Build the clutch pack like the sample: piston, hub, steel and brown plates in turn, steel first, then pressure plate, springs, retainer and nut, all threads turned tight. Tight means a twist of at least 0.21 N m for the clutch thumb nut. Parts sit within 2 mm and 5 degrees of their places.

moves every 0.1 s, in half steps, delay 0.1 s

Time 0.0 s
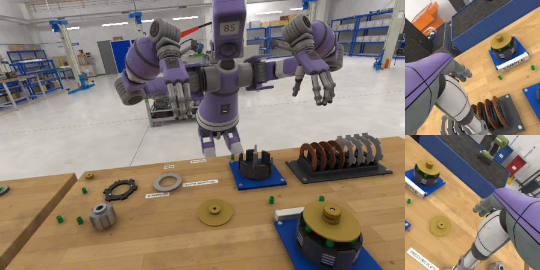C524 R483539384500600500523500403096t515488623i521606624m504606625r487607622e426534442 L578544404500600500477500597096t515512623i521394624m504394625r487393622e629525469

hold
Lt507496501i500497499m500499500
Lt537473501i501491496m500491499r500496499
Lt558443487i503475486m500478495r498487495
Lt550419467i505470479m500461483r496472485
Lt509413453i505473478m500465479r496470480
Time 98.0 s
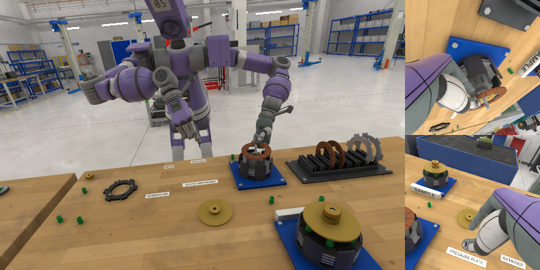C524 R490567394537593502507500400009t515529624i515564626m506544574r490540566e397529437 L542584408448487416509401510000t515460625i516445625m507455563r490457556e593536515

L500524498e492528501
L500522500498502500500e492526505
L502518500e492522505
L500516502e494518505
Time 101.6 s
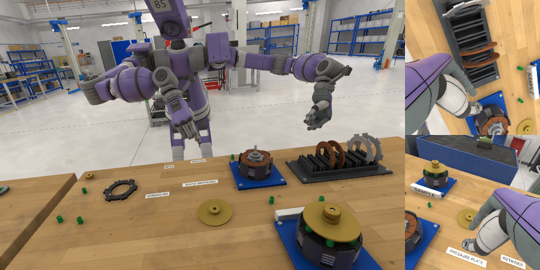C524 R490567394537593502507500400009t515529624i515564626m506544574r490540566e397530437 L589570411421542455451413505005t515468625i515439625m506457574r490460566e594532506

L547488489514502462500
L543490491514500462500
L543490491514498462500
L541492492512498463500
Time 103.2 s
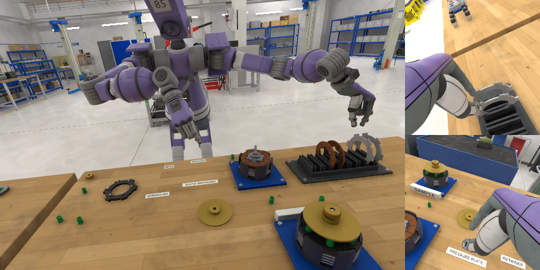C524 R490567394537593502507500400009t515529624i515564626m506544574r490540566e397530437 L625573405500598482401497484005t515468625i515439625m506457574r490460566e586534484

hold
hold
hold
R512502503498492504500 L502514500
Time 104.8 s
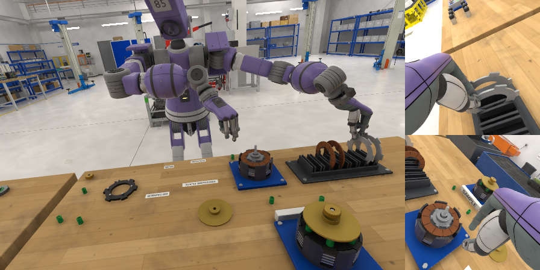C524 R519572401508600497561493421009t515529624i515564626m506544574r490540566e427524433 L626582405501598482401498484000t515459624i516445625m506457573r490460564e586537484

R560508518488468515500 Lm500500497r500500497
R560510518488468515500e565486509 Lt501490497m500500497r500500497
R558512516490468515500e566486513 Lm500500497r500500497
R558514514490468515500e564494517
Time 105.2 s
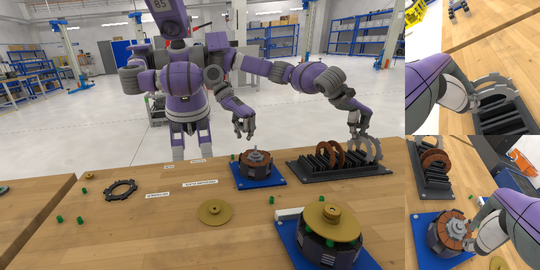C524 R531574404498599489578495438009t515529624i515564626m506544574r490540566e440522434 L626582405501598482401498484000t515459624i517445625m506457569r490460561e586537484

R554522514490470515500e560514520 L500500500m500500497r500499497
R539538512491478511500e546534519 Le502496502
R525546507495486507500
R512542503 Lm500500497r500499498
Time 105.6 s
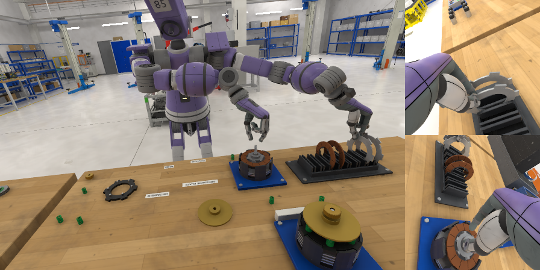C524 R541580406491598482589500454009t515529624i515564626m506544574r490540566e450526438 L626582405501598482401498484000t515459624i517445625m506456566r490459557e586536484

R502538500
R500530500
R500526500e498524504 Lm500499499r500499500
R500520502e499526506
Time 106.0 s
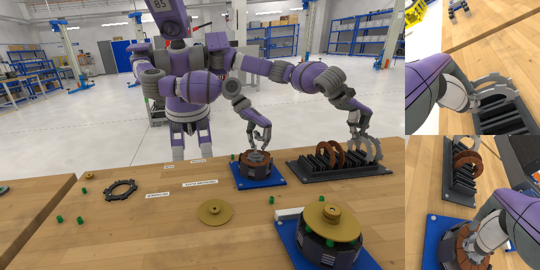C524 R542587406490598482589500455009t515529624i515564626m506544574r490540566e451531439 L626582405501598482401498484000t515458624i517445625m506456563r490458556e586536484

R500516500e499524506
R500510498
hold
R500488500
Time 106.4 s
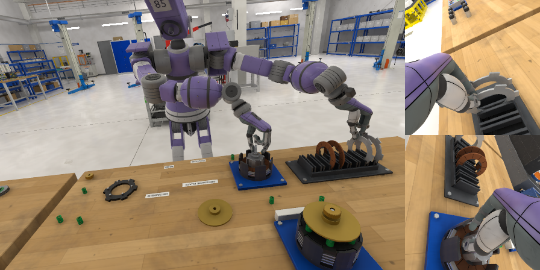C524 R542590406491598482589500455009t515529624i515564626m506544574r490540566e451534440 L626582405501598482401498484000t515458624i517445625m506455563r490457556e586536484

R500468500
R500448500
R500440500
R500442500e497458490
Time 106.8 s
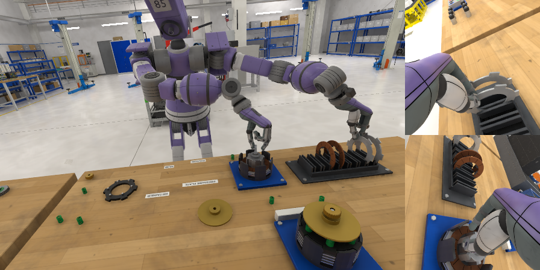C524 R542583406491598481589500455009t515529624i515564626m506544574r490540566e451530439 L626582405501598482401498484000t515458624i517445625m506455563r490457556e586536484

R500452500e499462492
R500472500e500478496
hold
hold
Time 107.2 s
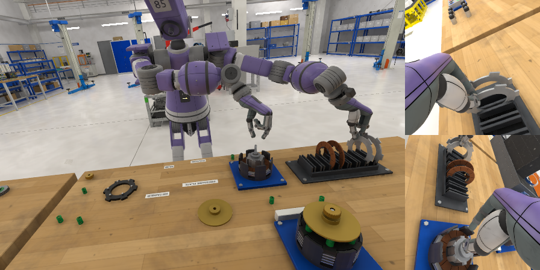C524 R542574406491598481589500455009t515529624i515564626m506544574r490540566e450524438 L626582405501598482401498484000t515458624i517445625m506455563r490457556e586537484

hold
R488498497502506496500 L500476500
R473496493505514493500 L500450500
R456494487509522489500 L500420500
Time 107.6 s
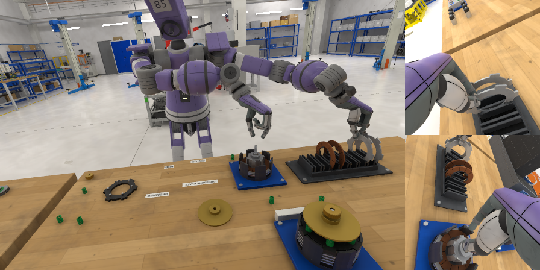C524 R539574406492598483587499451009t515529624i515564626m506544574r490540566e447525437 L626578405501598482401498484000t515459624i517445625m506455563r490457556e586535484

R450494487511526487500 L498404500
R442494484510530485500 L496392500500500502500
R440492484510532485500 L490396501497498506500
R440494484510534485500e437508491 L472430503492496517500e504472498
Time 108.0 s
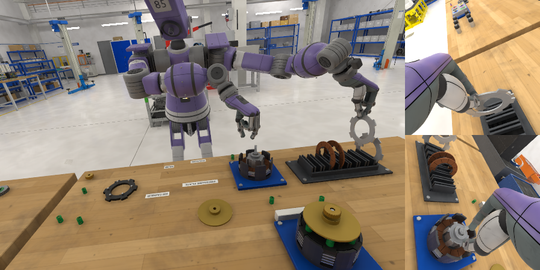C524 R529573403500600491575494434009t515529624i515564626m506544574r490540566e435528434 L625558405499598481401496484000t515458624i517445625m506455563r490457556e587529482

R442492484512532483500 L454466503485492526500e507486509
R440492484512532483500 L446494504483488530500
R440494484512532485500 L446506504481488532500
R440494486510532485500 L446508504481490532500
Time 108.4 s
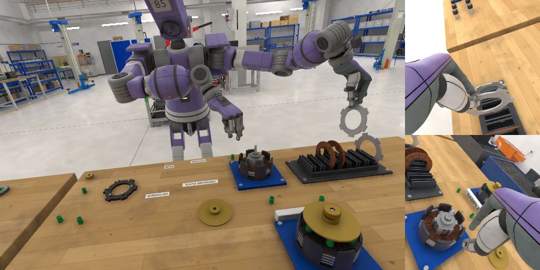C524 R517571401511599498557492418009t515529624i515564626m506544574r490540566e422530433 L614554405482594470406475479000t515459624i517445625m506455563r490457556e588528485

R440492484510532485500 L444508506481490532500
R440494486512532485500 L444508506481488532500
R440492484512532485500e447508508 L444510504481488532500
R440494486512532485500e447506508 L446510504481490532500
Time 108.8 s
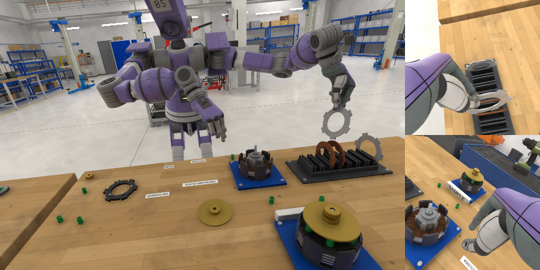C524 R505570398522597502536494407009t515529624i515564626m506544574r490540566e411533435 L602555406465583456416452476000t515459624i517445625m506455563r490457556e590531491

R442494486510532485500 L446510506481490532500
R444496486510530485500 L444512506481488532500e513500543
R450492487509526487500 L444510504481488532500
R459496490509522489500 L446514504481490532500
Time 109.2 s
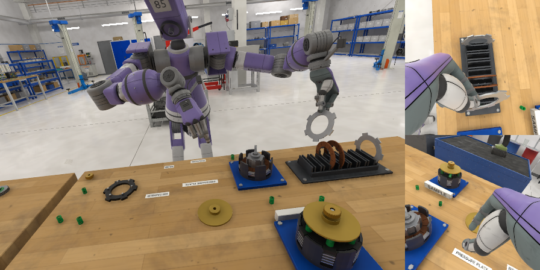C524 R494568395534594503515498401009t515529624i515564626m506544574r490540566e401535437 L590557406452567443431431478000t515459624i517445625m506455563r490457556e593531500

R469496493505516491500 L446514506481490532500t503490497
R481498496504510496500 L444516506481490532500
L444516504481490532500
L444520504481490532500
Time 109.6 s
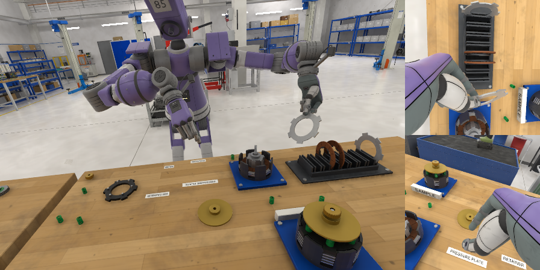C524 R490567394538593503507500400009t515529624i515564626m506544574r490540566e397536439 L578560407444547431450415483000t515459625i517445625m506455563r490457556e595528510

L446520504481490532500
L444520502481490532500e507402527
L442520502481490532500e501402510
L446520502481488530500
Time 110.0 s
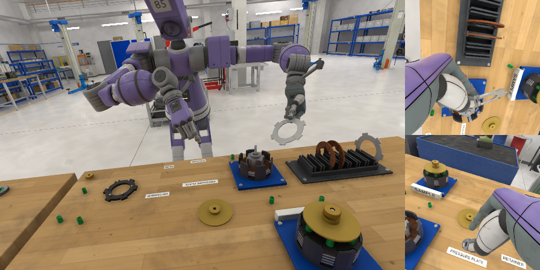C524 R490567394537593503507500400009t515529624i515564626m506544574r490540566e398536439 L566563407441524423472404491000t515459625i517445625m506455563r490457556e596512515

L446522504481488530500
L446524504481488530500
L444522502481490532500
R500500500 L442522502481490530500
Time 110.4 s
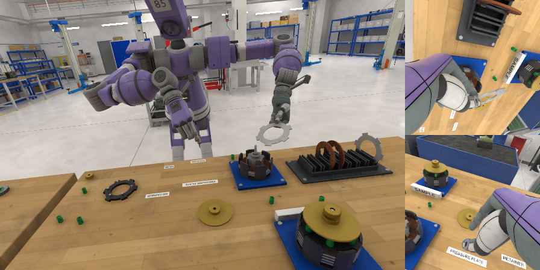C524 R490568394537593503507500400009t515529624i515564626m506544574r490540566e398536439 L555566408446501416494400502000t515459625i517445625m506455563r490457556e596513515

L440524500481490530500
L444528500483492528500e490608517
L458532502486492522500e478636535
L476544505492494515500e468628536
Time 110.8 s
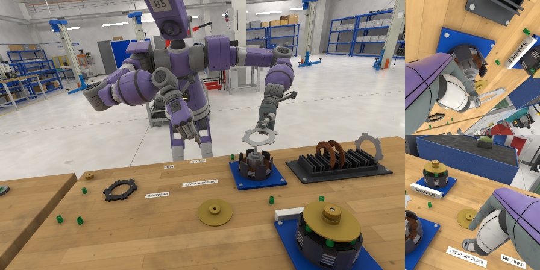C524 R490568394537593503507500400009t515529624i515564626m506544574r490540566e398536439 L544571408453482414513402514000t515459625i517445625m506455563r490457556e594533519

L488552501495496509500e468596523
L494552499e473566511
L496554500e475556509
L500532500e483534506
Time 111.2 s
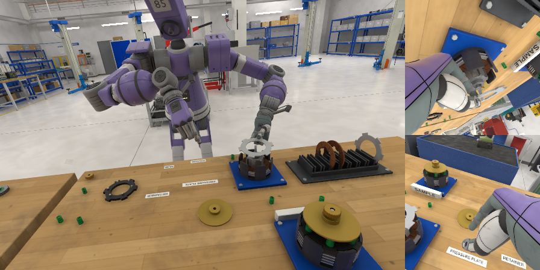C524 R490568394537593503507500400009t515529624i515564626m506544574r490540566e398536439 L543582408455478414516403516000t516459625i517445625m506455563r490457556e588549523

hold
hold
hold
L496508502504498498500
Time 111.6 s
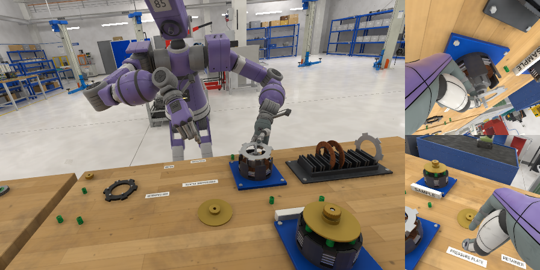C524 R490568394537593503507500400009t515529624i515564626m506544574r490540566e398536439 L543584408455478413516403516000t516459625i517445625m506455563r490457556e587551523

L496514504506494495500
L498520504506494497500
L500520502502496500500
L500520500500498500500e485524506
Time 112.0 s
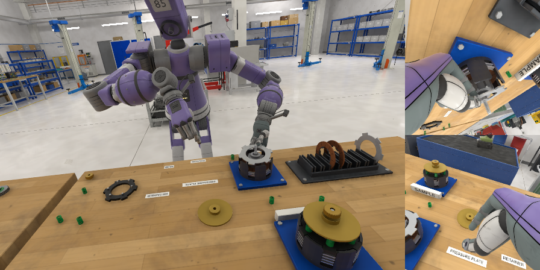C524 R490568394537593503507500400009t515529624i515564626m506544574r490540566e398536439 L542587409457482411514402513000t516459625i517445625m506455563r490457556e585554525

L502518500e485526508
L502518502e487522505
L500518502t501491497i501507498e488518505
L500508500t500497499i500502499e488516505
